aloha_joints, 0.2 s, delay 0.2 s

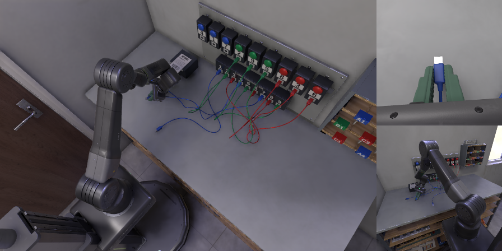R joints -20 59 69 41 71 39, 529 266 58, -39 52 -76, 67 72 16, 14. Torso joints 530. Base. Camera 230 -451 1145, 25 37 -90, 66 -74 -12
[-0.347, 1.034, 1.197, 0.719, 1.248, 0.680, 0.13, 0.530, 0.000, 0.000, 0.000]

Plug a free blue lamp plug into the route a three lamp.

[-0.366, 0.928, 1.247, 0.607, 1.161, 0.305, 0.00, 0.530, 0.000, 0.000, 0.000]
